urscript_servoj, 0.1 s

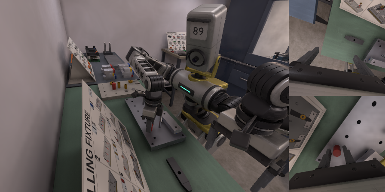R joints 118 0 -99 87 -61 83 -52, 367 82 25, 0 0 -100, -71 -70 0, 37. L joints 162 69 -130 99 -63 115 -152, 336 391 154, 0 0 -100, 0 -100 0, 110. Torso joints 240. Base. Camera 632 474 449, -43 -75 -50, -88 47 6
servoj([2.0574, -0.0047, -1.7326, 1.5118, -1.0703, 1.4542, -0.9026]) # right
rq_move(170) # right
servoj([2.8229, 1.2056, -2.2618, 1.7315, -1.0998, 2.0062, -2.6581]) # left
rq_move(0) # left
set_torso([0.240])
set_base([0.000, 0.000, 0.0000])

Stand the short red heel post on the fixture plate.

rq_move(179) # right
